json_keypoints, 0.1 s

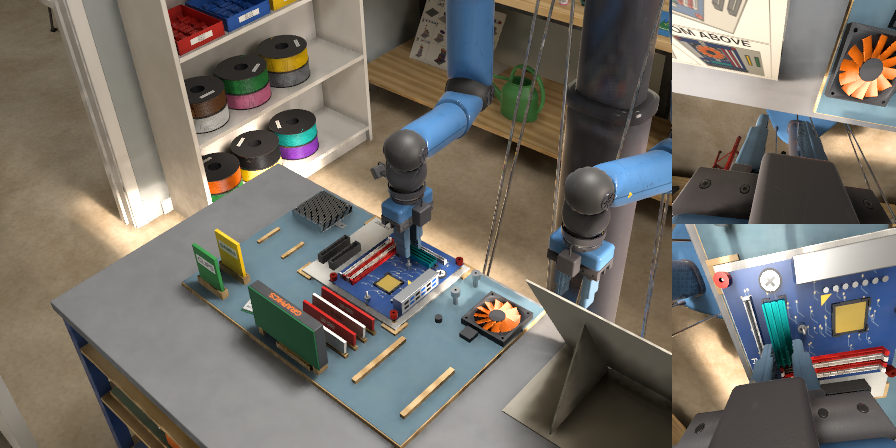R 357 -131 60, 0 0 -100, 100 1 0, 22. L 290 193 85, 0 0 -100, 1 -100 0, 38. Base. Camera 1231 686 1088, -51 -59 -63, -71 70 -9
{"right": {"points": [356.4, -130.8, 179.6, 335.6, -131.6, 59.6, 377.8, -131.2, 59.6]}, "left": {"points": [290.8, 194.0, 204.6, 290.7, 164.6, 84.7, 289.9, 222.3, 84.4]}, "base": [0.0, 0.0, 0.000]}

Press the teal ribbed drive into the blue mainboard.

{"right": {"points": [363.8, -132.7, 175.1, 339.4, -130.6, 56.4, 372.3, -130.6, 54.2]}, "left": {"points": [290.8, 193.8, 204.5, 290.7, 164.4, 84.7, 289.9, 222.1, 84.4]}, "base": [-0.1, 0.1, 0.000]}
